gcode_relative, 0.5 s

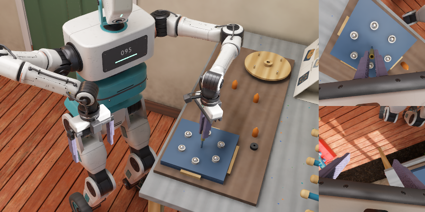R 349 -280 181, 0 0 -100, 0 100 0, 128. L 483 124 126, 0 -1 -100, -97 26 0, 15. Base. Camera 1240 -733 1312, -56 47 -68, 61 79 4

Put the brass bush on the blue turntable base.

T2 G91 G1 X1.3 Y0.5 Z-0.5 A0.0 B-0.2 C-0.9 S8.3
